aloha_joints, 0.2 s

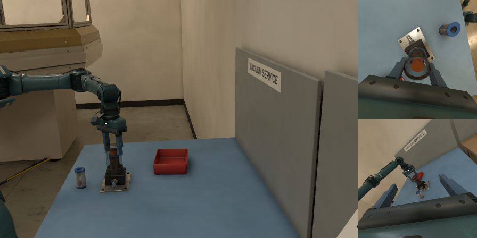R joints 11 17 -11 141 -124 62 11, 399 -40 284, 56 83 -8, 74 -54 -40, 110. L joints 88 55 -89 84 89 -89 112, 516 343 131, 0 0 -100, -99 12 0, 57. Torso joints 398. Base. Camera 1398 -575 596, -52 81 -27, 84 54 -3
[1.535, 0.963, -1.561, 1.473, 1.550, -1.546, 1.957, 0.52, 0.192, 0.288, -0.195, 2.468, -2.169, 1.075, 0.185, 1.00, 0.398, 0.000, 0.000, 0.000]

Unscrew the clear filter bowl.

[1.531, 0.959, -1.555, 1.466, 1.551, -1.558, 2.469, 0.44, 0.193, 0.288, -0.195, 2.469, -2.170, 1.076, 0.187, 1.00, 0.397, 0.000, 0.000, 0.000]
